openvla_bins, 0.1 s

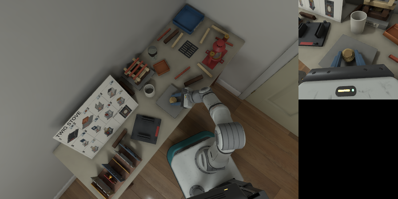R 142 3 1337, -71 12 70, 9 -96 26, 40. Camera 1340, -9 -27 -96

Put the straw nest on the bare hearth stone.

128 128 128 128 128 128 127
